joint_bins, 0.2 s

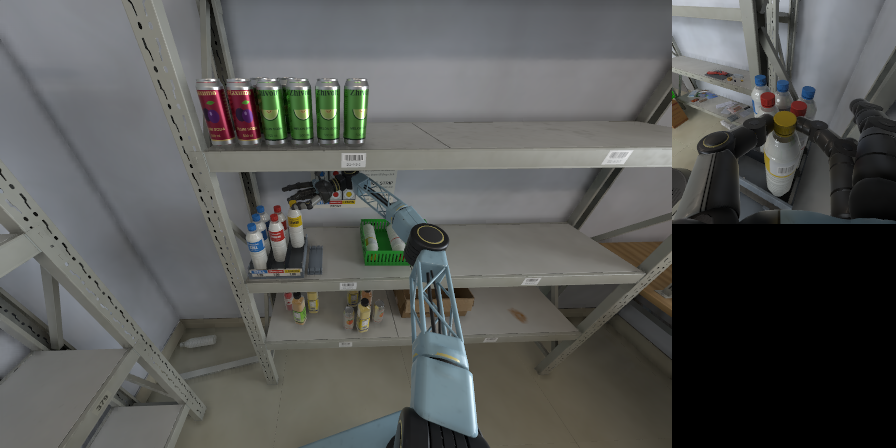R joints 34 83 95 52 -13 84 10, 897 120 1178, -16 95 -25, 99 17 0, 22, tips 0 -23 175, 30 94 177, 0 23 177, -30 100 174. Torso joints 482. Base. Head -15 34. Camera 26 179 1652, 80 -22 -56, -27 -96 0

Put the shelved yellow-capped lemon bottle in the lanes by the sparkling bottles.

127 132 127 126 129 130 124 13 128 128 128 128 128 128 128 128 128 128 128 128 128 128 128 128 128 128
